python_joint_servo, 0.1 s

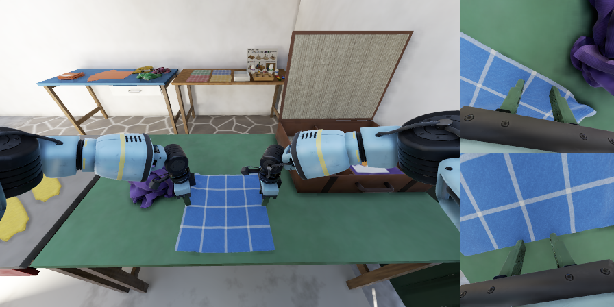R joints 118 22 -126 89 -80 57 -28, 511 -132 844, -1 1 -100, 100 0 -1, 44. L joints 114 29 -120 91 94 -62 -14, 513 170 846, 0 0 -100, 96 28 -1, 45. Torso joints 455. Base. Head 0 41. Camera 168 0 1378, 75 0 -66, 0 -100 0
right.servo_j([2.056, 0.376, -2.199, 1.546, -1.400, 0.988, -0.496])
right.gripper.move(0.044)
left.servo_j([1.994, 0.507, -2.092, 1.580, 1.635, -1.078, -0.248])
left.gripper.move(0.045)
torso.move(0.455)
base.move(0.000, 0.000, 0.000)
head.move(-0.001, 0.722)

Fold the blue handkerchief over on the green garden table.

right.servo_j([2.045, 0.380, -2.208, 1.570, -1.426, 0.971, -0.468])
left.servo_j([1.981, 0.519, -2.098, 1.615, 1.603, -1.065, -0.371])
head.move(-0.001, 0.724)
